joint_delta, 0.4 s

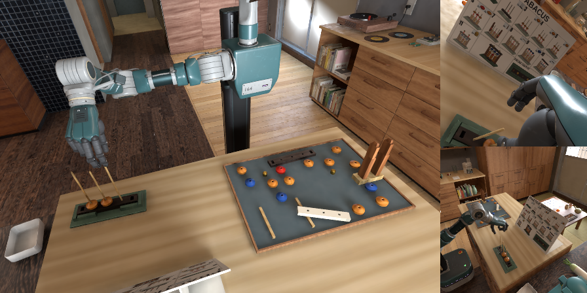R joints 115 99 -84 91 88 -83 -3, 404 -572 1021, 2 0 -100, 99 -12 2, 46, tips 15 16 125, 24 77 126, 7 77 126, -10 40 65, -21 39 59. Torso joints 563. Base. Camera 980 -398 1444, -74 20 -64, 30 95 -6

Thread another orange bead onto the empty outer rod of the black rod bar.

R484491479680452519719501t500500500i500500500m500500500r500500500l500500500 B500500500
